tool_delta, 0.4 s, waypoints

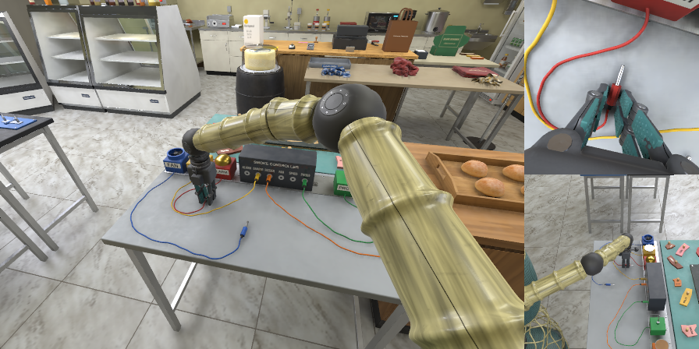R -203 598 640, 0 100 0, 97 0 -25, 22. Camera 616, 0 61 79, 100 0 0

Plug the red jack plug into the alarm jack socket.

R501502497500500500478
